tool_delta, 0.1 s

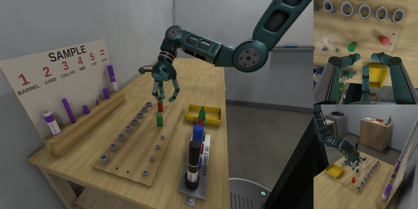R 15 298 567, 0 100 -1, 70 1 72, 32, tips 0 -24 152, 21 12 152, -21 12 153. Base. Camera 406, -3 50 87, 100 6 0

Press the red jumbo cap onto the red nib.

R539522518499501500501t500500500i500500500m499500500 B500500500
